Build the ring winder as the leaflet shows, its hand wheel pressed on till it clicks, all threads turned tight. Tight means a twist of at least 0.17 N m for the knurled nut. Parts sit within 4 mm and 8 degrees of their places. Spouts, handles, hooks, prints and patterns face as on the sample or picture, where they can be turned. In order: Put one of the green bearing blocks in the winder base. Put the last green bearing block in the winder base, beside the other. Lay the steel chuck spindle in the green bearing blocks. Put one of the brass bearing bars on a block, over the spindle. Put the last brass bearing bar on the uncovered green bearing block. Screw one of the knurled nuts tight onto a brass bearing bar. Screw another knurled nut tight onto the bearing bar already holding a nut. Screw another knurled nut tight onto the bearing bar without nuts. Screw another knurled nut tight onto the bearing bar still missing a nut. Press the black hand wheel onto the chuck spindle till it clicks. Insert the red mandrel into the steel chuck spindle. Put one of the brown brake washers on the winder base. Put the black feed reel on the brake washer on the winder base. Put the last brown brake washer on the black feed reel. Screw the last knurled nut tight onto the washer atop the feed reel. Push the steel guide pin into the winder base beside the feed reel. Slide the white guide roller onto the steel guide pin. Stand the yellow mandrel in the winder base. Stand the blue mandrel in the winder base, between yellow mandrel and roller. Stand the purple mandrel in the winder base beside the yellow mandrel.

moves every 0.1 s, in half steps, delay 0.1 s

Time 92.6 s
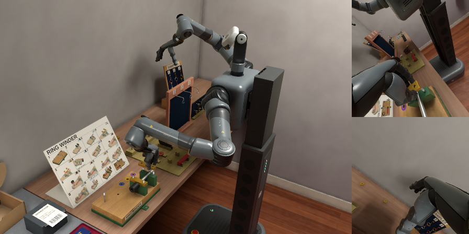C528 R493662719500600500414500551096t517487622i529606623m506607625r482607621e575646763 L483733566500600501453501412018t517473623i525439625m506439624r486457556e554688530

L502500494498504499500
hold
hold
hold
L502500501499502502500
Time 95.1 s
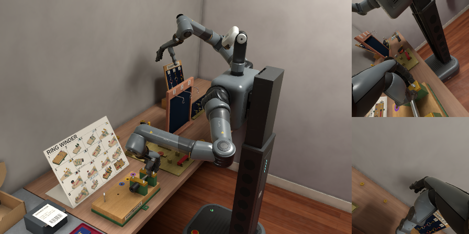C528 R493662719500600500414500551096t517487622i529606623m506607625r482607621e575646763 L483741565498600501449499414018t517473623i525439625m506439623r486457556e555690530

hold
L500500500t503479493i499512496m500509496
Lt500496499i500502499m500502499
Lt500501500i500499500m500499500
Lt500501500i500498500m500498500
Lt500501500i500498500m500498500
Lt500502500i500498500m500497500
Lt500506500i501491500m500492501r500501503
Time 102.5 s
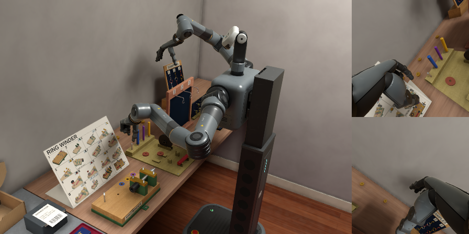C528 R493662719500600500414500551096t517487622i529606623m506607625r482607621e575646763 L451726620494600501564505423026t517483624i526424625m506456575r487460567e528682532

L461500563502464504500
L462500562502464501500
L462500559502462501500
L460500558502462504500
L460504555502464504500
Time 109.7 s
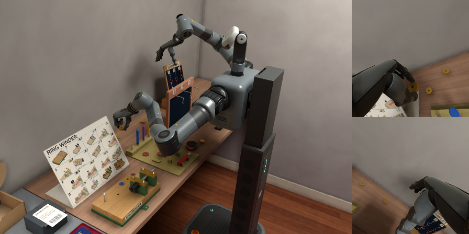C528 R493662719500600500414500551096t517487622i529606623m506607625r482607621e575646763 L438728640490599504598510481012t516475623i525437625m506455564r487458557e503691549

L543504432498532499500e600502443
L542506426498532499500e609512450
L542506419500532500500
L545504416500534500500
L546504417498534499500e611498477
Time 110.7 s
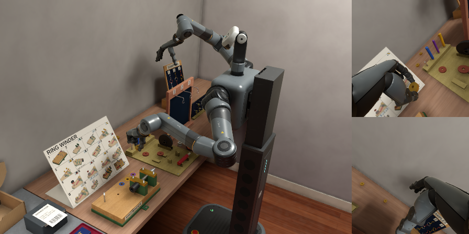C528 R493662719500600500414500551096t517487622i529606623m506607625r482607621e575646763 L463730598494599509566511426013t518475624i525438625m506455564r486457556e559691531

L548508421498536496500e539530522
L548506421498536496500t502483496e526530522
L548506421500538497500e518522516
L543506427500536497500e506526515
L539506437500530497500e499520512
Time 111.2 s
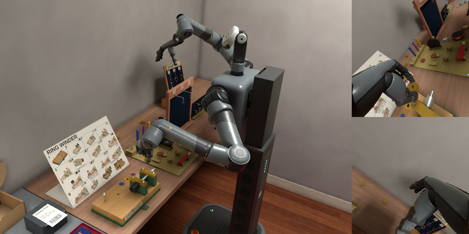C528 R493662719500600500414500551096t517487622i529606623m506607625r482607621e575646763 L476731576496599509538510408013t517475624i525438625m506455564r486457556e571700537

L529506452498522496500
L519504469498516496500
L511502483500510497500
hold
hold
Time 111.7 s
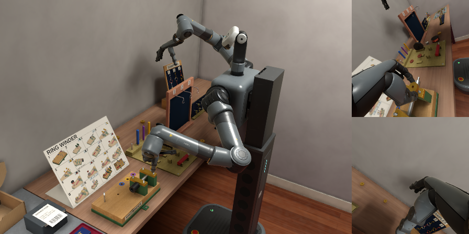C528 R493662719500600500414500551096t517487622i529606623m506607625r482607621e575646763 L483732564499600510520510402013t517475624i525438625m506455564r486457556e572702539

L500500500
hold
L500502500
L500508500498500499500
L499510502
L499510502
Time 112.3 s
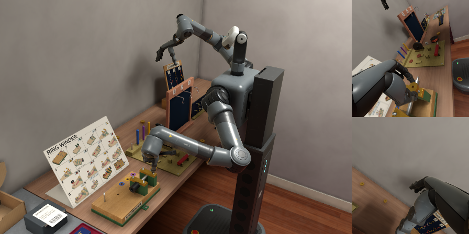C528 R493662719500600500414500551096t517487622i529606623m506607625r482607621e575646763 L484733564500600509519509402013t517475624i525438625m506455564r486457556e572702539

L500510500
L500512500
L500512500
L500510500
L500510500
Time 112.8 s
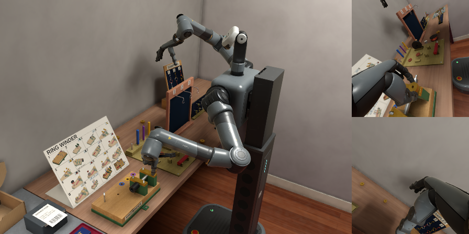C528 R493662719500600500414500551096t517487622i529606623m506607625r482607621e575646763 L483736564500600509519509402013t517475624i525438625m506455564r486457556e572703539

L500500500
hold
hold
hold
hold
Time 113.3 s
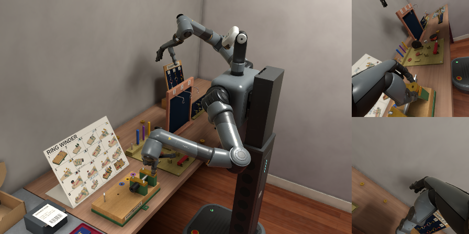C528 R493662719500600500414500551096t517487622i529606623m506607625r482607621e575646763 L483737564500600509519509402013t517475624i525438625m506455564r486457556e572703539

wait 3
L498502499499500502500
hold
L500502500
L499502502
hold
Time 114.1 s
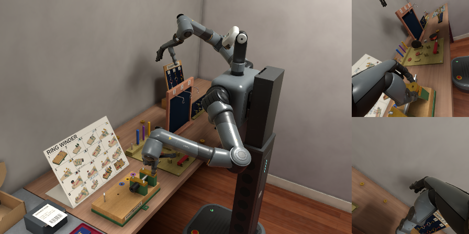C528 R493662719500600500414500551096t517487622i529606623m506607625r482607621e575646763 L483737564499600508519508402012t517475624i525438625m506455564r486457556e572703539

L498502503
L496502502
hold
L497502500
Lt502483496i499514495
hold
L500506500
L499510502
L497510500
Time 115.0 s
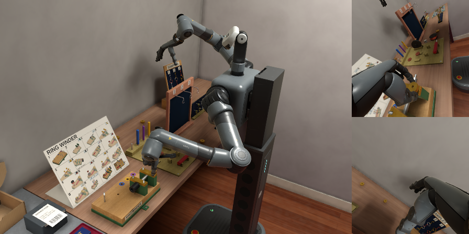C528 R493662719500600500414500551096t517487622i529606623m506607625r482607621e575646763 L483737564499600508519508402012t517475624i525438625m506455564r486457556e572703539

L498500499
hold
hold
L499502502
hold
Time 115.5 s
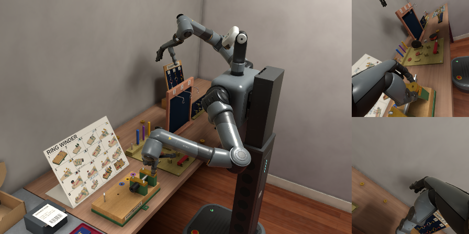C528 R493662719500600500414500551096t517487622i529606623m506607625r482607621e575646763 L483737564499600508519508402012t517475624i525438625m506455564r486457556e572703539

hold
L500500500
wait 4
L500500500
hold
hold
hold
Lt502490498i499509498
Lt500498500i500502500
Lt500501500i500499500
Lt500502500
Lt500502500i500498500
Lt500502500i500498500
Lt500502500i500497500
Lt500501500i500497500m500501502r500501502
Lt500499500i500497500m500500506r500502506
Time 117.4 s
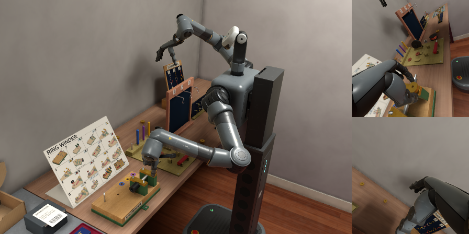C528 R493662719500600500414500551096t517487622i529606623m506607625r482607621e575646763 L483737564499600508519508402018t516479624i525434625m506455564r486457556e572703539

Lm500500506r500503506
L499500502498494499500t501498500m500500506r500502507
L497502508494480498500m500500505r500501505
L490502513491474498500m500501504
L479500514493480500500
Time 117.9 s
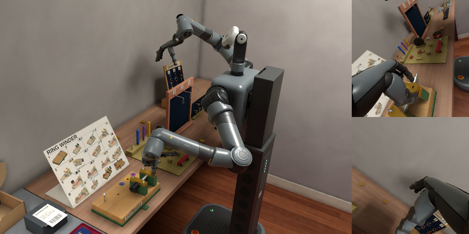C528 R493662718500600500414500551096t517487622i529606623m506607625r482607621e575646763 L483737564500600505529505404019t516479624i525431625m506456572r487460565e574703540

L473500519496488499500t501496500
L475502529t501493499m500500501
L489502537t501491499
L512500540t503491499
L531498532t504492499
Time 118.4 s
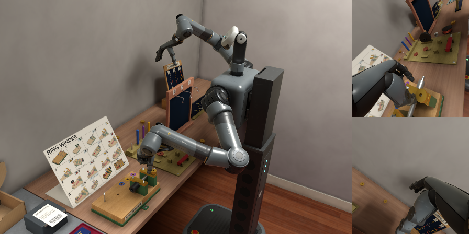C528 R492662718500600500414500551096t517487622i529606623m506607625r482607621e575646763 L478738571500600502536502407018t513478623i525431625m506456574r487460566e571704539

L542498507t505496500
L539500482t504501500e537514524
L521502466t503504501e519526525
L502502461t501508501
L482504464t497511502
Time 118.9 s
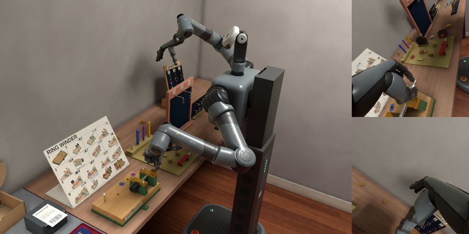C528 R493662719500600500414500551096t517487622i529606623m506607625r482607621e575646763 L486737570500600503536502407006t523466621i525431625m506456575r487460566e578706544

L469504471t494514502
L460504487t489512502
L458504508t489503500
L471502528t493498500
R502500507 L489498540t496496500
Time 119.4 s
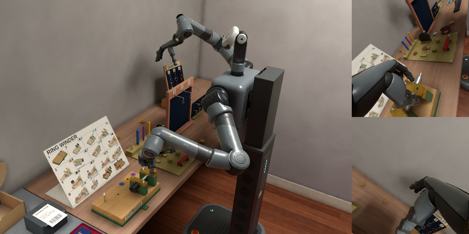C528 R492662718500600500414500551096t517487622i529606623m506607625r482607621e575646763 L478738568501600502536502407024t514484624i525431625m506456575r487460566e571707541

L515496539t499495500
L532498527t501494500
R500500497 L542500502t505495500
R500500497 L539502479t506499500
L525502464t506505501
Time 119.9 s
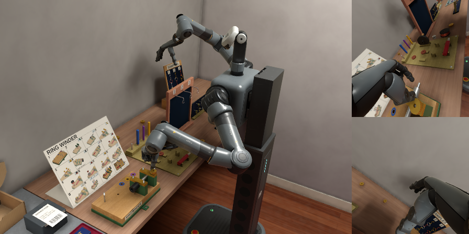C528 R493662719500600500414500551096t517487622i529606623m506607625r482607621e575646764 L483737573500600502535502406009t513469622i525431625m506456575r487460566e575707543

L507504455500498500500t504511502
L487504457t500515503
L477506464t495519503
L477506477t493518502
Lt491510500
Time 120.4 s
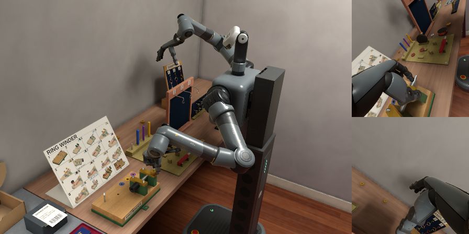C528 R494662719500600500414500551096t517487622i529606623m506607625r482607621e575646763 L484737565500600502537502407020t523480624i525431625m506456575r487460566e577707543

Lt492504500
R505500506 L502498504t496495500
Lt499492500r500500501
L497500500
L486500502t502493499
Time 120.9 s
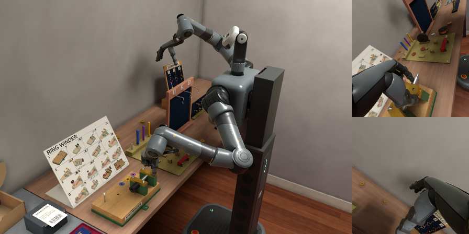C528 R493662719500600500414500551096t517487622i529606623m506607625r482607621e575646764 L483738565500600502536502407022t515482624i525431625m506456575r487460567e575707543

R497500498 L479500504t502493499
L480500513t502492499
L484500521
L489500524t502492499
L496498528t503492499
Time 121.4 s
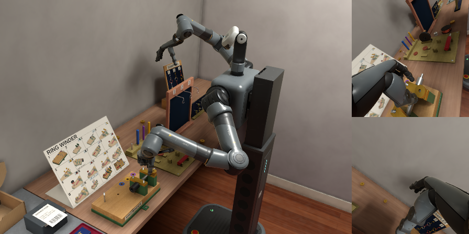C528 R493662718500600500414500551096t517487622i529606623m506607625r482607621e575646763 L478738568500600502536502407019t515479624i525431625m506456575r487460567e571707541

L507498530
L518500526
R502500501 L525500517t502500500
L528500506t500504501
L529500495t499505501
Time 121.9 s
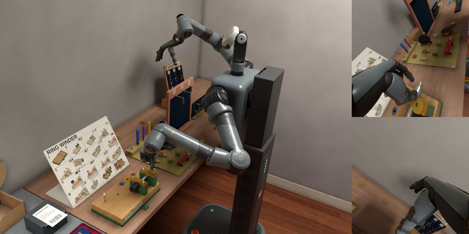C528 R493662719500600500414500551096t517487622i529606623m506607625r482607621e575646763 L481738574500600502536502407012t518472623i525431625m506456575r487460567e573708543

L525500484
L517500475t498507501
L508502470t498508501
L497502468t496509501
L488502470t495510501
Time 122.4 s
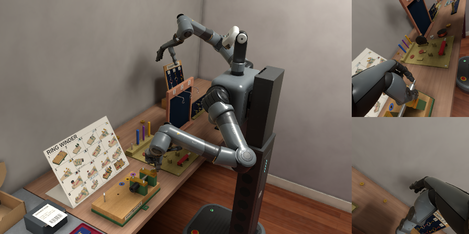C528 R493662719500600500414500551096t517487622i529606623m506607625r482607621e575646763 L487738570500600502536502407013t520473623i525431625m506456575r487460567e579707544

L480502477
L475502486t494503500
L475500493t496499499
L476500502t497497499
L478500509t499496499
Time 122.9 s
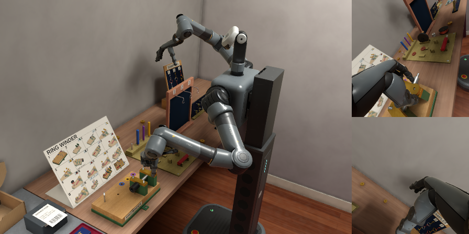C528 R493662718500600500414500551096t517487622i529606623m506607625r482607621e575646763 L481738565500600502536502407022t514482624i525431625m506456575r487460567e575707543

L483500512t501496500
L488500519t502496500
L492500524t502496500
L501500528t503496500
L511500529
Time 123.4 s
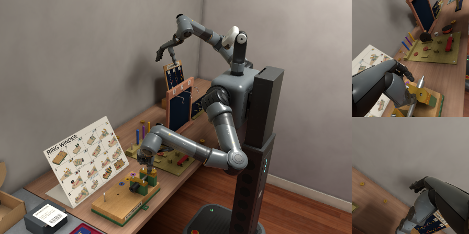C528 R493662718500600500414500551096t517487622i529606623m506607625r482607621e575646763 L478738570500600502536502407019t514479624i525431625m506456575r487460567e570708541

L521498521t504496500
L530498510
L531500496t504500500
L527502485t503503500
L519502479t502505501
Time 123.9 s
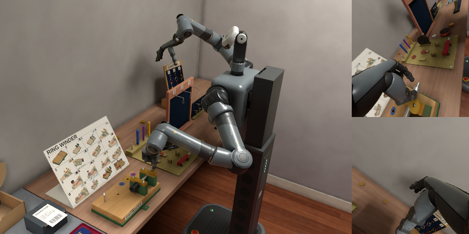C528 R493662719500600500414500551096t517487622i529606623m506607625r482607621e575646763 L483738573500600502536502407010t518470623i525431625m506456575r487460567e575708543

L513502483t500508501
L512502504t498510502
L514500511t496511502
L518500486t497504501
L512500459t498499500e506514512
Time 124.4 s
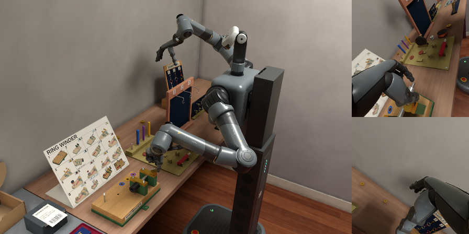C528 R493662718500600500414500551096t517487622i529606623m506607625r482607621e575646763 L488738572500600502536502407019t518479624i525431625m506456575r487460567e580707545

L495500448e483524509
L477500457
L470502480
L474502498
hold
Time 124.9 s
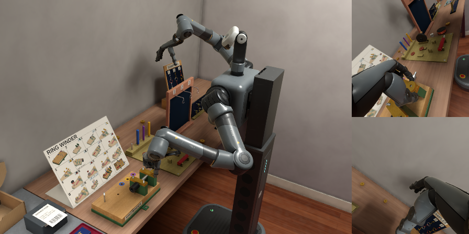C528 R493662718500600500414500551096t517487622i529606623m506607625r482607621e575646763 L484738563500600503536503407018t517478624i526431625m506456575r487460567e576710545

L498498503
hold
hold
L500500507
L497498513
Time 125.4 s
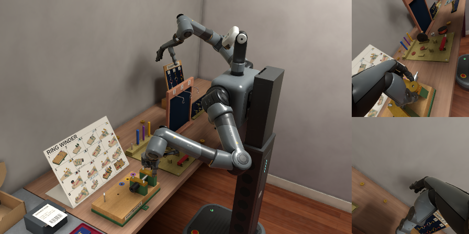C528 R493662718500600500414500551096t517487622i529606623m506607625r482607621e575646763 L483738563500600502536502407018t517478624i526431625m506456575r487460567e575710545

L491498511
L484498508t501497499
L481500511t501495499
L483500515t500493499
L487498520t500491499
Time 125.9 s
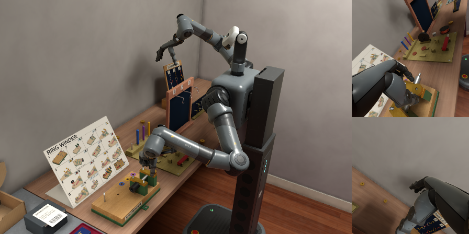C528 R493662718500600500414500551096t517487622i529606623m506607625r482607621e575646763 L480738566500600502536502407023t516483624i526431625m506456575r487460567e572710544

L490498523t501490499
L498498526t503489499
L500498526t504488498
L489500514t506487498
L478500499t508487498
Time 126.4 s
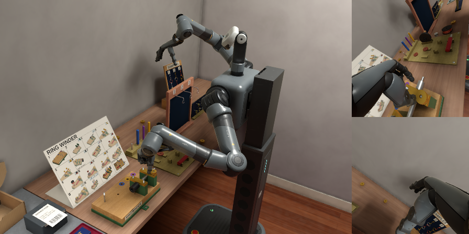C528 R493662718500600500414500551096t517487622i529606623m506607625r482607621e575646763 L478738570500600502536502407016t514476623i526431625m506456575r487460567e570711544

L485500473t502499500
L502500458t499505501
L522500459t498507502
L535500471
L535498491
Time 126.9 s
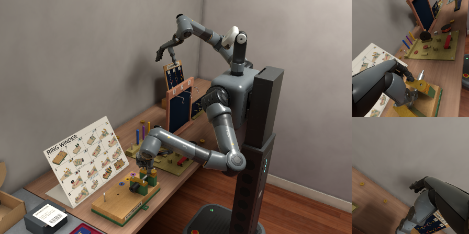C528 R493662718500600500414500551096t517487622i529606623m506607625r482607621e575646763 L478738563500600502536502407015t517475623i526431625m506456575r487460567e569711543

L528498506t500501500
L514500508
hold
hold
hold
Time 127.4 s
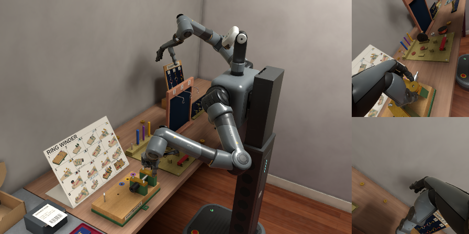C528 R493662719500600500414500551096t517487622i529606623m506607625r482607621e575646763 L483738563500600502536502407017t517477624i526431625m506456575r487460567e575710545

L502500501t500496500i500504500
Lt500494500i500506500
hold
Lt500499499i500502499
Lt502484495i499516494m500500499r500500498
Lt504469488i498530486m500500497r500500497
